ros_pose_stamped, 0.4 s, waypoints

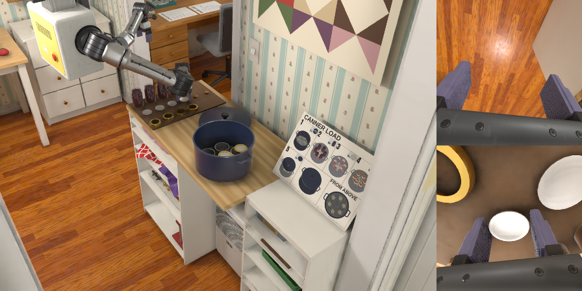R 494 -180 872, 0 0 -100, -76 65 0, 53. L 595 338 1024, 0 0 -100, 0 -100 0, 94. Base. Camera -654 -1792 2083, 52 60 -62, 76 -66 0
right_pose: {position: {x: 0.4936, y: -0.1801, z: 0.8725}, orientation: {x: -0.416, y: 0.909, z: 0.002, w: 0.000}}
right_gripper: {position: 0.0533}
left_pose: {position: {x: 0.5954, y: 0.3384, z: 1.0241}, orientation: {x: -1.000, y: 0.000, z: 0.000, w: 0.000}}
left_gripper: {position: 0.0940}
base: {forward: 0.0000, left: 0.0000, turn_left: 0.000}

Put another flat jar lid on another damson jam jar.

right_pose: {position: {x: 0.4942, y: -0.1788, z: 0.8806}, orientation: {x: -0.418, y: 0.908, z: 0.002, w: 0.000}}
right_gripper: {position: 0.0458}
base: {forward: 0.0000, left: 0.0001, turn_left: 0.000}
